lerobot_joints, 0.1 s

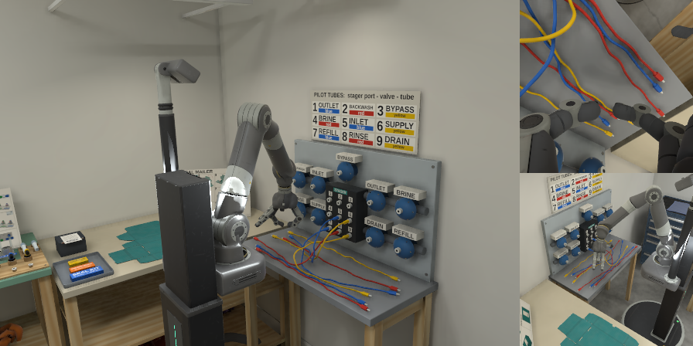R joints -7 18 21 119 -15 41 -111, 497 229 138, 10 13 -99, -64 77 3, 15, tips 0 -20 158, 30 125 157, 0 18 160, -30 123 158. Torso joints 722. Base. Camera -611 -1155 810, 56 80 -23, 81 -58 -4
{"j1.pos": -6.7, "j2.pos": 17.9, "j3.pos": 21.2, "j4.pos": 119.1, "j5.pos": -15.1, "j6.pos": 41.3, "j7.pos": -110.6, "grip.pos": 10, "thumb_x.pos": 0.0, "thumb_y.pos": -20.0, "thumb_z.pos": 157.7, "index_x.pos": 30.3, "index_y.pos": 124.9, "index_z.pos": 156.9, "middle_x.pos": 0.0, "middle_y.pos": 18.3, "middle_z.pos": 160.1, "ring_x.pos": -30.3, "ring_y.pos": 123.1, "ring_z.pos": 158.5, "t1.pos": 722.2, "forward.pos": 0.0, "left.pos": 0.0, "turn_left.pos": 0.0}

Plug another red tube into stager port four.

{"j1.pos": -8.9, "j2.pos": 20.7, "j3.pos": 23.6, "j4.pos": 119.4, "j5.pos": -16.3, "j6.pos": 39.2, "j7.pos": -112.7, "grip.pos": 10, "thumb_x.pos": 0.0, "thumb_y.pos": -20.2, "thumb_z.pos": 157.4, "index_x.pos": 30.3, "index_y.pos": 124.3, "index_z.pos": 156.7, "middle_x.pos": 0.0, "middle_y.pos": 18.9, "middle_z.pos": 159.6, "ring_x.pos": -30.3, "ring_y.pos": 125.4, "ring_z.pos": 156.9, "t1.pos": 722.2, "forward.pos": -0.1, "left.pos": 0.0, "turn_left.pos": 0.0}
